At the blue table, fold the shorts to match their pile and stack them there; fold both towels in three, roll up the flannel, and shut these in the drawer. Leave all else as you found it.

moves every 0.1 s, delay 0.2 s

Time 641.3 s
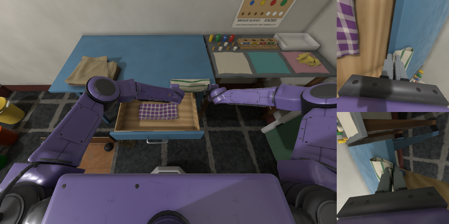C560 R568659386501566575500575434011e608568296 L512659386501566575500425566008e450576312 E500560

hold
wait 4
R500496500 L499497499499500500500
R500491499499501501500 L499493499498500500500
R500487499 L499488499497500500500
R500485499498500501500 L499486499e493491501
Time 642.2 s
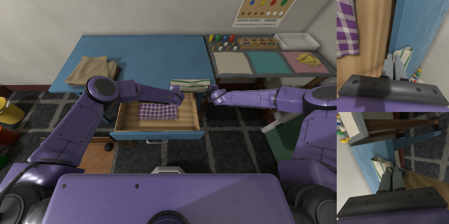C560 R568659385501565576500576435008e610569295 L512659385501564577500423564007e450576312 E500560

R500485499498500500500 L500486498498500500500e495491501
R500485499498500500500 L500485498498500500500e494491501
R499482498497500500500e501493499 L500482498496500500500e494488501
R500478497496500500500e499477497 L499478497495499500500e492485500
R500474497494500500500e497471497 L500474497494500500500e492483500
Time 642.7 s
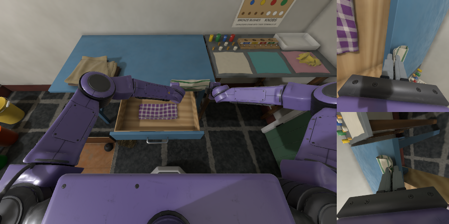C560 R568653384501567575499575433008e611564294 L512653384501567574501426567007e448572312 E500560

R500473496494500500500e495469497 L500473496494500500500
R500472496494500500500e496472495 L499472497494500500500
R499474496494500500500 L499474496494500500500
R493477495495500500500 L494477495
R487481494496500500500 L487481494497500500500
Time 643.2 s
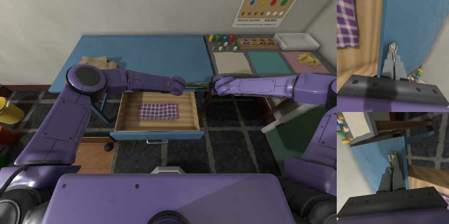C560 R568643383500572570499570428008e610554292 L512643383501573569500431573007e444565312 E500560

R482484493 L482484493498500500500
R480485492498500500500 L480485493498500500500
R480485493498500500500 L481486492498500500500
R479486493498500500500 L479486493498500500500e477489496
R472491494498500500500 L473491494498500500500e472492495
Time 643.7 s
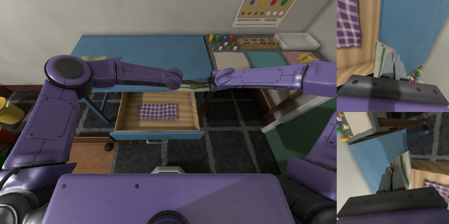C560 R563634380500575566499566425008e607546291 L507634381501576565501435576007e438558311 E500560

R465496494 L464496495498500500500e467495494
R458500495498500500500 L458500495e465495492
R456501496 L456501496e463496490
R456502496 L457502495499499500500e465497489
R457501496499500500500 L457502495498499501500e464498487
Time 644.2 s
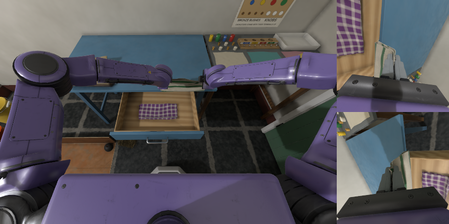C560 R550631378500577564499564423008e600542294 L494631378501577563501437577007e425554309 E500560

R457501495 L457502495
R457501495499500500500e470501513 L456501496498500500500
R456501495499500500500e470503512 L456502496
R457502496 L458502496
R463508496498499500500 L464508495498500500500
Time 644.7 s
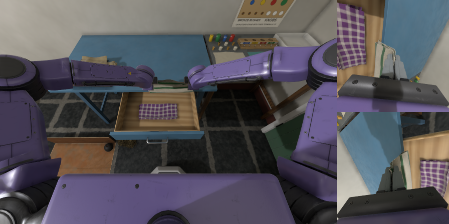C560 R532631376501578563499563422008e587541301 L476632376500579562500438579007e410553303 E500560

R471515495498499500500 L471514495
R477519495497500501500 L476520494497500500500
R480521495497500501500 L480523495497500501500
R486521496 L486522496497500501500
R492522496 L492522497e497513501
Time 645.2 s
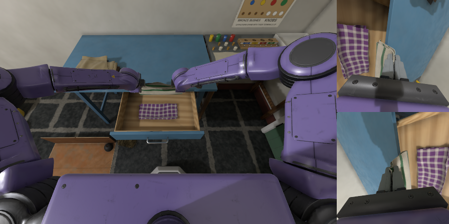C560 R517635374500580560499560420008e576544305 L461636374501580560500440580007e399555298 E500560

R498522498499500500500e495515506 L497522498e500513503
R500522498e497515505 L500522498499500500500
R501522499499500500500e497515505 L501522498
R501521498e496513504 L501520498
R500514499499500500500e497509503 L500514498
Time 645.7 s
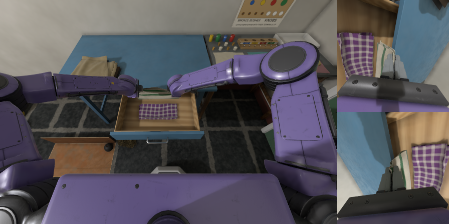C560 R513645373500581558499558419008e571550308 L457645373500582558501442582007e398560298 E500560

R500507499 L500507499
hold
hold
hold
hold
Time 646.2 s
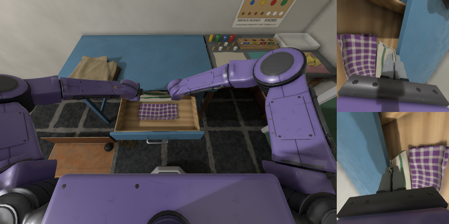C560 R513651373500582557499557418008e570553309 L457651373500582557501443582007e399562299 E500560

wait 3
R500506502 L500506502
R500513504 L500512504
R500519505 L500518506
R500520506 L500519507
R500520506500499499500 L501519506
R500518505 L501518505500500499500
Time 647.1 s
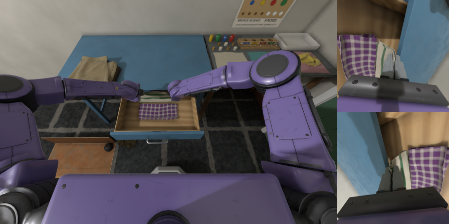C560 R513654374500582557499557418008e569556310 L457654374500582557501443582007e400564300 E500560

R500516501 L501516501
R501513497 L500513497
R501511494e501508501 L500511494
R500510492e502508501 L500509492
R500509490 L500508490
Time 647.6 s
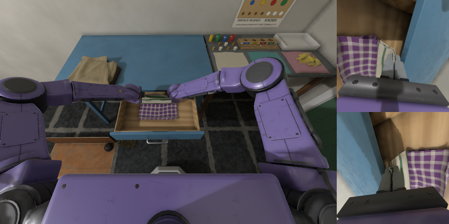C560 R513662375500582557500557418008e566561311 L458662375501582557500443582007e403568302 E500560

R500508488 L500508488
R500508486 L500508486
R500507485 L500508485
R500507486 L500507485
R500507486 L500508485
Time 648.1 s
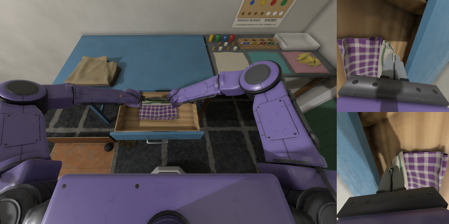C560 R513666371500582557500557418008e567563311 L458665371501582557500443582007e402570301 E500560

R500510486 L500509486e496509497
R500512485 L500511486
R500513485 L500513486
R501513486 L500513486
R501513486 L500514485
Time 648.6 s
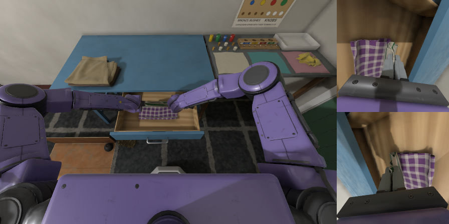C560 R513669365500582557500557418008e567564311 L457669365501582557500443582007e400572300 E500560

R500513486 L500513486
R500513487 L500513487
R499514489 L500513489
R500514490 L500513490
R500514491 L501514491
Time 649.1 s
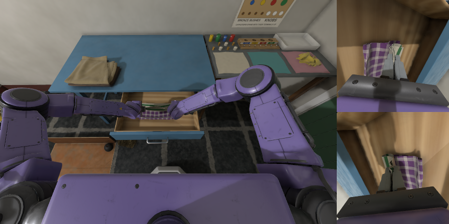C560 R513675359500582557500557418008e566567311 L457675359501582557500443582007e399576299 E500560

R500514490 L501514490
R500514491 L500513491
R500509494 L500509493
hold
hold
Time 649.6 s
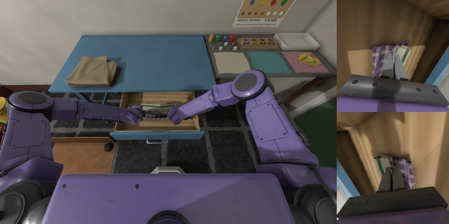C560 R513681355500582557500557418008e565571311 L458680355501582557500443582007e399579299 E500560

L500500500
hold
R500499500500500500508 L500500501500500500509
R500498502e503502500 L499498503
R500496505500501500516 L499497505500499501525
R501495507 L499495507
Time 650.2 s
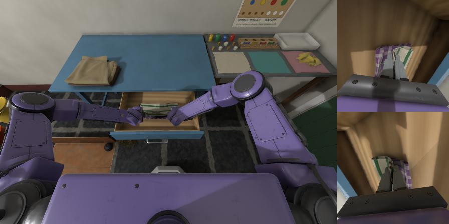C560 R513682354500582557500557418016e565572312 L458682354501582557500443582007e400580299 E500560

R501495506 L500495507
R501496501495500501500 L500496502495500500500
R500498494489500501500 L500498495489500500500
R500499490485500500500 L500500490485500500500
R499500488483500500500 L500500488483500500500e506487505
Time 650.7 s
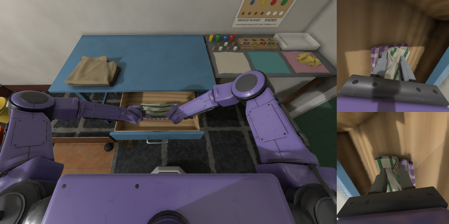C560 R513680356501582557499557418032e566571311 L457680356500583556500444583032e400579300 E500560

R499500487483500500500 L500500487483500500500e505488504
R499499487483500500500 L500499487483500500500e504491503
R500500485482500500500 L500500485482500500500e507490505
R501501483481500500500 L501501483480500500500e506493504
R501503480479500500500 L501502481479500500500
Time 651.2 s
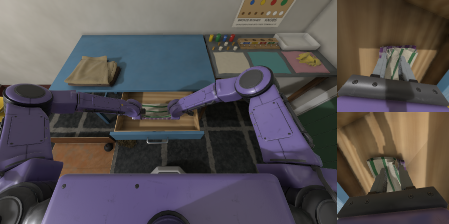C560 R513680351500593536499536407032e567567311 L457680352500593536500464593032e402573302 E500560

R500502480480500500500 L501502480480500500500
R499502480484500500500 L501502480484500500500
R500501481489500500500 L500501480489500500500
R500500482492500500500 L500500481492500500500
R500498482494500500500 L500498482494500500500
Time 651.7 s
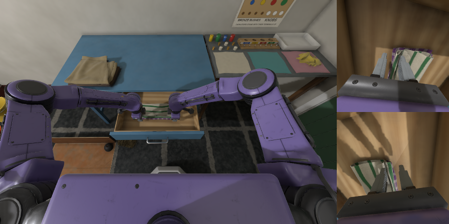C560 R513681343500600509499509400032e569570311 L457681344499600508500492600032e405571303 E500560

R500490488496500500500 L500490488
R500480495e508489499 L500480496
R500472502 L500472502
R500471503 L500471503e491488494
R500479503 L500479502e493492495
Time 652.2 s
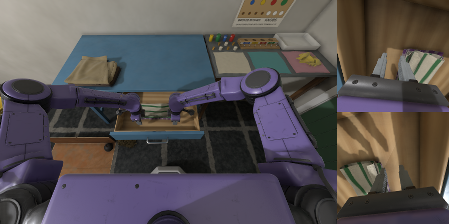C560 R513678337500600501499501400032e571568311 L457678338499600500500500600032e404569302 E500560

L500489501e497498498
Le500498500
hold
hold
R500504508500500500511 L500505508500500500511
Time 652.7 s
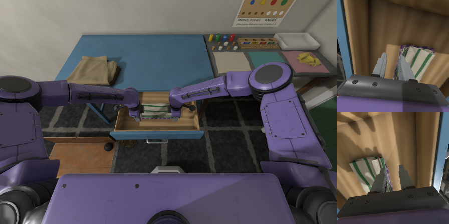C560 R513670338500600500499500400032e573564311 L457670339499600500500500600032e401566301 E500560

R500508516500499500522 L500509516500500499523
R500512523 L500512523
R500513524499500501512 L500513525499500499511
R500513524 L500512525
R500513523500500500500 L500512523
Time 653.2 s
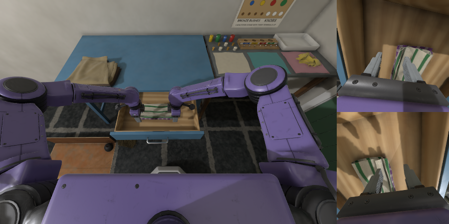C560 R513672342500600500499500400054e572567311 L457672342500600500500500600055e404568303 E500560

R500513517e493519500 L500513517
R500514511 L500515510
R500515505 L500515505
R500515504 L500514503501500500503
R500513502 L500513503
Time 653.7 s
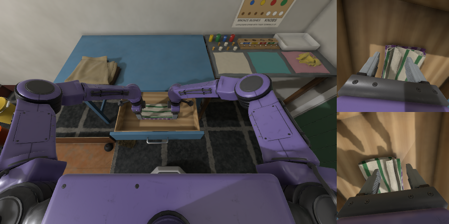C560 R513678351500600499500499400066e569575311 L457678352500600499500501600066e409573305 E500560

R500511501 L500512501
R500510500 L500510500
R500509500 L500508500
L500506500
hold
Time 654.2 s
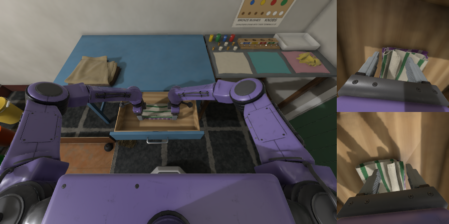C560 R513684352500600500500500400066e566579311 L457684353500600500500500600069e411576306 E500560

hold
hold
R500499497 L500498497500500500497e496501498
R500498495 L500497494
R500498492 L500497491
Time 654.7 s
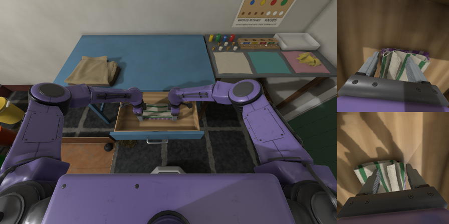C560 R513685352500600500500500400066e566580311 L457686353500600500500500600069e412577306 E500560

R501498491500500500495 L500497490500500500495
R501498490 L500498490
R501499490500500500495 L500498489500500500496
R500499490 L500499489
R500499489500500500496 L500499488500500500495
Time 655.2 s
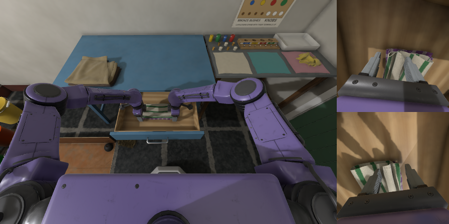C560 R513685349500600500500500400061e567578311 L457685349500600500500500600061e409577305 E500560

R499499488 L501499489
R500499488500500500495 L501500489500500500495
R500500489e504498500 L500500489
R500500489500500500495 L499500489500500500495
R500500489 L500500489
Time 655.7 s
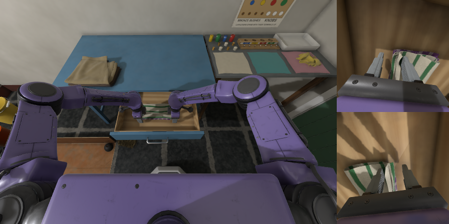C560 R513685344500600500499500400047e568576311 L457684345500600500500500600047e408575305 E500560

R500500489500500500496 L500500489500500500496
R500500490 L501500489
R500500490500500500496 L500500489500500500496
R500500490 L500500490
R500499490 L500500491
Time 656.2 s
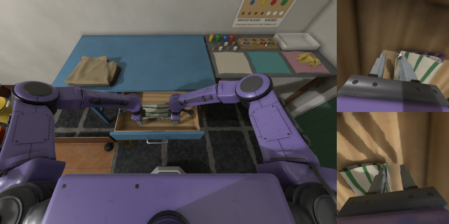C560 R513684340500600500499500400038e569574311 L457684340500600500500500600038e406573304 E500560

R500496493 L500496493e496498498
R500492496 L500492496e496497498
R500490499 L500489499e496496498
R500487499499500500497 L500487500500500500497e495494498
R500482501 L500481501500500500497
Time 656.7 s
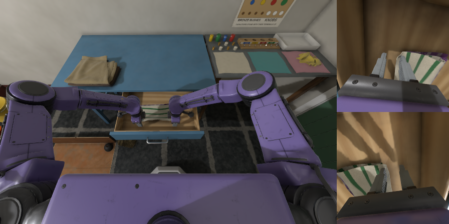C560 R513683336500600500499500400034e570572311 L457683337500600500500500600034e404572303 E500560

R500474503e508486499 L500474502
R500469504 L500469504
R500469503 L500469504
R501478503 L501478503e497490497
Le498496498
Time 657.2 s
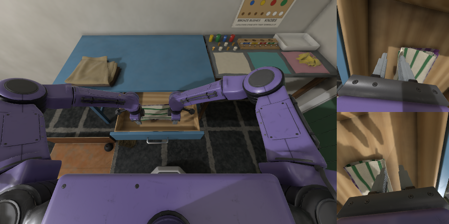C560 R513675337500600500499500400031e572567311 L457675337500600500500500600031e402568301 E500560

R500497501
hold
hold
R502489498501500500503 L499489498500500500503
R505477497 L498478497500501501504
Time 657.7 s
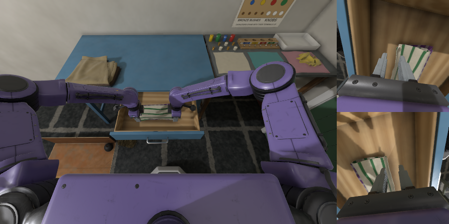C560 R513669338500600500499500400031e574563310 L457669338500600500500500600031e401564300 E500560

R507467497 L497468497
R508466496 L498466497e490484490
R507466497 L497466497
R508467496500500500503 L498467497
R513469492501500500500e521479489 L498470492500500500503
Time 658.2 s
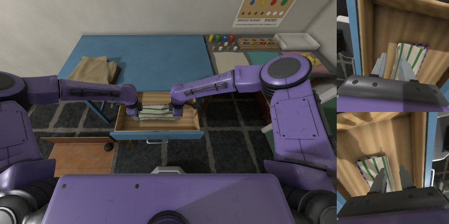C560 R515660337500600501500501400034e577556309 L457660337499600500501500600035e399559298 E500560

R520473486502500500500 L498473487502500500500
R526476482503500500500 L498475482503500500500
R527476482503500500500 L499476481504500500500
R527476482503500500500 L498476482503500500500
R526476482503500500503e531483478 L498477482503500500500e487491483
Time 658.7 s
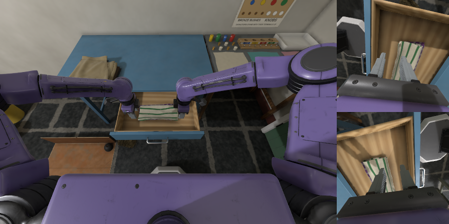C560 R521648333500600503500503400037e586547304 L456648333500600502501498600038e394552292 E500560

R527477481503500499500 L498476482503500500503e487492482
R528478482503500499500 L499477482503500500500e487493482
R529481483504500500500 L498480483504500500500e488494482
R532484484504500500500 L496484484504500500500e488496482
R534487485504500500500 L495487485505500500500e488498482
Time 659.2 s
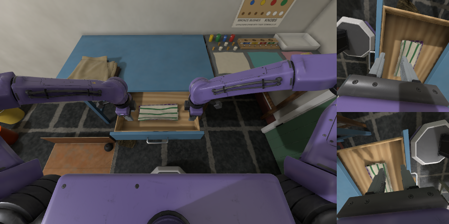C560 R532638325500600508500508400040e599539294 L455637326500600508501492600041e388548284 E500560

R535488485504500499504 L495488485505500500503e488500482
R534488485505500499500 L495488485504500501500e488501483
R532489486505500499500 L496489486504500501500
R523492490 L497492490
hold
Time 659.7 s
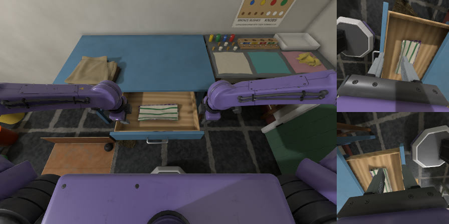C560 R546631318499599515500515401044e615539279 L453631319500599515501485599044e382547277 E500560

hold
hold
hold
hold
hold
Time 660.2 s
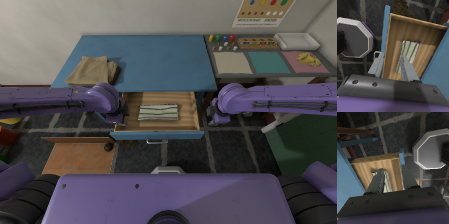C560 R552629316500598518500518402044e621540272 L452629316500599517501483599044e380548274 E500560

hold
E500498
E500482
E500454
E500427
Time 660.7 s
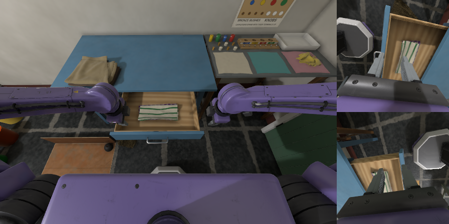C560 R552629316500598518500518402044e621540272 L452629317499599517501483599044e380547274 E500560

E500415
E500427
hold
hold
hold
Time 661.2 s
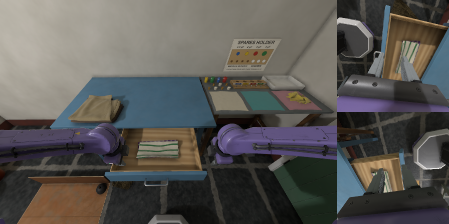C543 R552635312500598518500518402044e620546268 L452635312499599517501483599044e380553269 E500543

hold
hold
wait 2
B500500501
B500500504
B500500508
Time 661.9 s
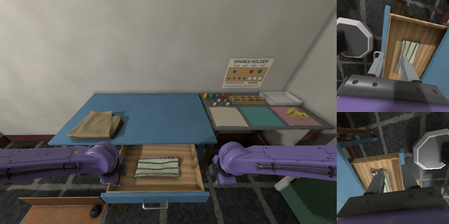C538 R552637311500598518500518402044e620547268 L452636311499599517501483599044e380555268 E500538

B500500513
B500500518
B500500523
R499500500 B500500528
B500500532
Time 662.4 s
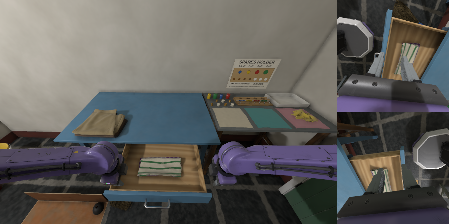C538 R552637311500598518500518402044e621548267 L452636311499599517501483599044e381555269 E500538

B500500537
L499499499 B500500541
B500500545
B500500549
B500500554
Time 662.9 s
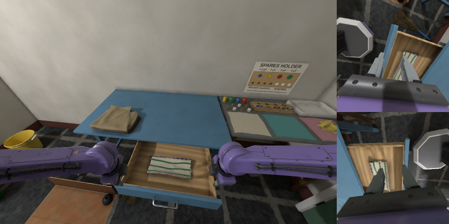C538 R552637311500598518500518402044e621547266 L452636311499599517501483599044e381555270 E500538

B500500558
B500500562
R499500500 B500500565
B500500569
L499500500 B500500572
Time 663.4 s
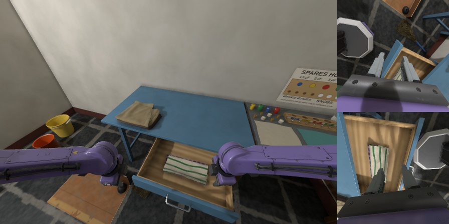C538 R552637311500598518500518402044e621547265 L452636311499599517501483599044e381555270 E500538

B500500575
B500500578
B500500580
B500500583
B500500585
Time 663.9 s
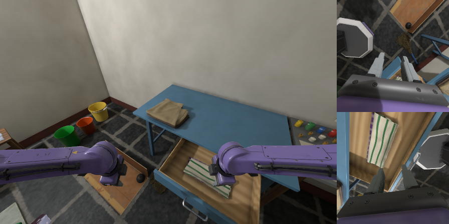C538 R551637311500598518500518402044e621547265 L451636311499599517501483599044e381555271 E500538

L500500499500499500500 B500500588
B500500590
B500500592
B500500593
B500500594
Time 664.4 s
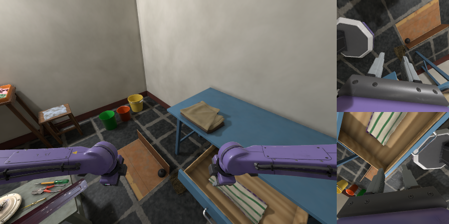C538 R551637311500598517500517402044e622547264 L451636311499599517500483599044e382555271 E500538

B500500595
B500500596
B500500597
B500500597
B500500597
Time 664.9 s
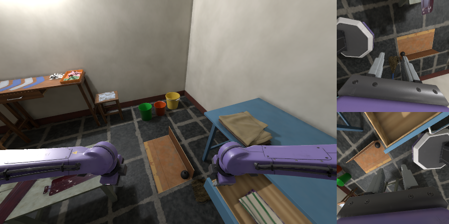C538 R551637311500598517500517402044e622547264 L451636311499599517500483599044e382555271 E500538

B500500597
R500500500 B500500596
B500500595
B500500594
L500500500 B500500594
